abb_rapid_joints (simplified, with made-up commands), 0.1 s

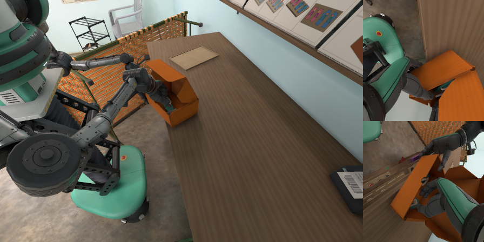R joints 49 41 -73 109 43 -54 -46, 460 -48 890, 61 -18 -77, -12 94 -31, 24, tips 15 28 124, 23 66 125, 7 67 125, -10 40 66, -22 39 60. L joints -9 14 -7 108 45 -69 126, 415 90 842, 48 -85 -20, 10 -17 98, 80, tips 15 0 126, 20 -99 126, 4 -92 126, -13 -93 122, -28 -94 108. Torso joints 345. Base. Camera 410 -581 1369, 13 65 -75, 97 -25 -4
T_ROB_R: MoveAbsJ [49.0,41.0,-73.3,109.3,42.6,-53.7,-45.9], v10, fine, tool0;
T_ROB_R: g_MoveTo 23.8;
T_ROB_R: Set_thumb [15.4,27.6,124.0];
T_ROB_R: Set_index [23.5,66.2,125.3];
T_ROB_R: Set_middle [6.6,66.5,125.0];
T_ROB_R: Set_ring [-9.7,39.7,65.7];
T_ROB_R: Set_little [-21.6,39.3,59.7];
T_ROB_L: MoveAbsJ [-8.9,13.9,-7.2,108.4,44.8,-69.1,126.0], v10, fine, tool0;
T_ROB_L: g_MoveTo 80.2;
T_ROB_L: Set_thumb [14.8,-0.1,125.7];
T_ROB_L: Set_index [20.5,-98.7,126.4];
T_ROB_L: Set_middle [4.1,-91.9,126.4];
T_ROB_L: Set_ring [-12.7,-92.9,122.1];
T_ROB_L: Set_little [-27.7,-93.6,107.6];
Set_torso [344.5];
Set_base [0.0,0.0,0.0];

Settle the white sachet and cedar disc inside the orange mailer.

T_ROB_R: MoveAbsJ [48.6,40.3,-73.3,108.5,42.1,-53.2,-45.3], v80, fine, tool0;
T_ROB_R: Set_thumb [15.5,27.4,124.0];
T_ROB_R: Set_index [23.5,66.4,125.4];
T_ROB_R: Set_middle [6.5,66.7,125.0];
T_ROB_R: Set_little [-20.5,39.3,59.2];
T_ROB_L: MoveAbsJ [-9.0,13.9,-7.1,108.4,45.1,-68.9,125.8], v10, fine, tool0;
T_ROB_L: g_MoveTo 65.3;
T_ROB_L: Set_thumb [14.8,-29.0,126.6];
T_ROB_L: Set_index [19.5,-80.4,129.4];
T_ROB_L: Set_middle [4.4,-79.2,125.2];
T_ROB_L: Set_ring [-12.6,-86.4,122.3];
T_ROB_L: Set_little [-27.6,-93.6,107.7];
Set_base [0.2,0.0,0.0];
